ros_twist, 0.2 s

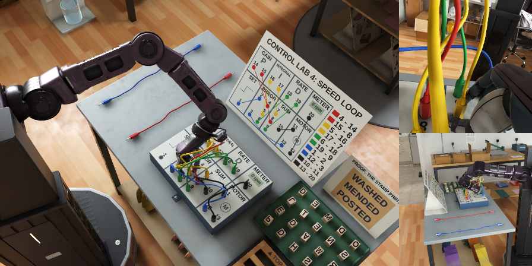R -165 -489 69, -47 12 -87, 11 99 8, 11, tips 15 25 103, 12 60 106, 6 37 56, -8 36 49, -18 34 45. Base. Camera -690 -292 1170, 49 -21 -85, -39 -92 1

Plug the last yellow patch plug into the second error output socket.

twist: {linear: {x: 0.000, y: 0.000, z: 0.000}, angular: {x: 0.00, y: 0.00, z: 0.00}}
gripper: {position: 0.014}
thumb: {thumb_x: 0.000, thumb_y: 0.000, thumb_z: 0.000}
index: {index_x: 0.000, index_y: -0.006, index_z: -0.001}
middle: {middle_x: -0.005, middle_y: -0.001, middle_z: 0.013}
ring: {ring_x: 0.000, ring_y: -0.008, ring_z: 0.019}
little: {little_x: -0.001, little_y: -0.004, little_z: 0.016}
cmd_vel: {linear: {x: 0.000, y: 0.000}, angular: {z: 0.00}}
